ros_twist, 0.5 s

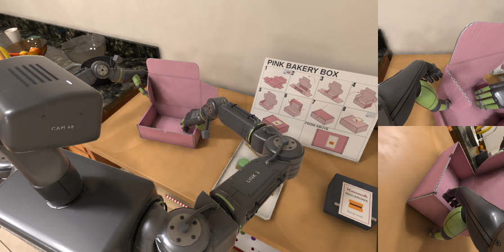R 545 -21 19, 30 1 -96, -7 100 -1, 72, tips 15 2 124, 20 90 125, 4 89 125, -13 84 122, -27 86 109. L 596 194 154, -4 -71 -70, -100 6 -1, 57, tips 14 -11 125, 21 -82 125, 4 -82 126, -13 -83 121, -28 -84 109. Base. Camera -79 -308 714, 64 33 -69, 40 -92 -7

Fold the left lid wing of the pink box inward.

right_twist: {linear: {x: 0.000, y: 0.000, z: 0.000}, angular: {x: 0.00, y: 0.00, z: 0.00}}
right_gripper: {position: 0.071}
right_thumb: {thumb_x: 0.000, thumb_y: 0.000, thumb_z: 0.000}
right_index: {index_x: 0.000, index_y: 0.000, index_z: 0.000}
right_middle: {middle_x: 0.000, middle_y: 0.000, middle_z: 0.000}
right_ring: {ring_x: 0.000, ring_y: 0.000, ring_z: 0.000}
right_little: {little_x: 0.000, little_y: 0.000, little_z: 0.000}
left_twist: {linear: {x: -0.009, y: -0.014, z: -0.006}, angular: {x: 0.00, y: 0.00, z: 0.04}}
left_gripper: {position: 0.032}
left_thumb: {thumb_x: -0.003, thumb_y: -0.023, thumb_z: -0.001}
left_index: {index_x: 0.000, index_y: 0.027, index_z: 0.000}
left_middle: {middle_x: 0.000, middle_y: 0.027, middle_z: 0.000}
left_ring: {ring_x: 0.000, ring_y: 0.026, ring_z: 0.000}
left_little: {little_x: 0.000, little_y: 0.022, little_z: 0.000}
cmd_vel: {linear: {x: 0.000, y: 0.000}, angular: {z: 0.000}}
